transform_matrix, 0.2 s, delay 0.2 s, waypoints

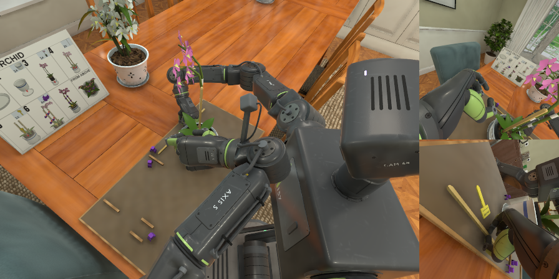R 367 -441 782, 26 38 -89, -84 54 -1, 0, tips 17 35 106, 19 52 108, 6 45 63, -10 43 56, -21 40 53. L 335 -145 1124, 26 -78 -57, -95 -33 1, 10, tips 18 -30 106, 18 -65 108, 6 -43 74, -10 -40 66, -22 -38 59. Base. Camera 304 208 1573, -4 -60 -80, -100 -3 7
right matrix: -0.471 -0.844 0.256 0.367 -0.752 0.536 0.384 -0.441 -0.462 -0.012 -0.887 0.782; gripper: 0.000; thumb: 0.017 0.035 0.106; index: 0.019 0.052 0.108; middle: 0.006 0.045 0.063; ring: -0.010 0.043 0.056; little: -0.021 0.040 0.053
left matrix: 0.192 -0.945 0.265 0.335 -0.540 -0.327 -0.776 -0.145 0.820 0.006 -0.573 1.124; gripper: 0.010; thumb: 0.018 -0.030 0.106; index: 0.018 -0.065 0.108; middle: 0.006 -0.043 0.074; ring: -0.010 -0.040 0.066; little: -0.022 -0.038 0.059
base: 0.000 0.000 0.000

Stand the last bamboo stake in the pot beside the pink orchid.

right matrix: -0.463 -0.849 0.255 0.368 -0.756 0.528 0.387 -0.442 -0.463 -0.013 -0.886 0.802; thumb: 0.018 0.040 0.104; index: 0.020 0.047 0.104; middle: 0.006 0.045 0.064; ring: -0.010 0.042 0.057; little: -0.021 0.040 0.054
left matrix: 0.190 -0.945 0.265 0.335 -0.539 -0.326 -0.776 -0.145 0.820 0.005 -0.572 1.125; gripper: 0.009; thumb: 0.018 -0.029 0.107; little: -0.021 -0.038 0.059
base: 0.000 0.000 0.001
